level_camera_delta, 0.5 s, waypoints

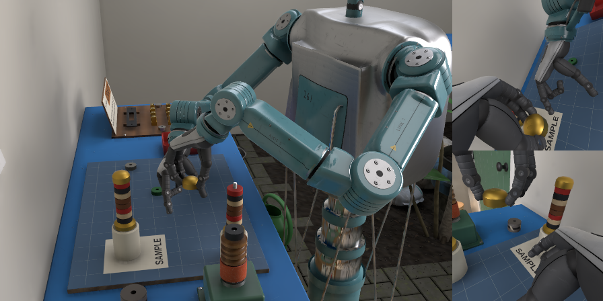R -85 600 1002, 39 83 -40, -72 1 -69, 60, tips 15 -5 124, 15 98 126, 7 43 74. L -68 502 922, -1 100 0, 88 1 -47, 29, tips 15 -24 124, 24 -68 126, 7 -67 125. Base. Camera 696, 1 42 91, 100 -1 0

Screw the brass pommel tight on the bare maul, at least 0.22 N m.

R570512425487500488499t500500500i500500500m500500500 L570462450500535500485t502480495i498512497m500508497 B500500500
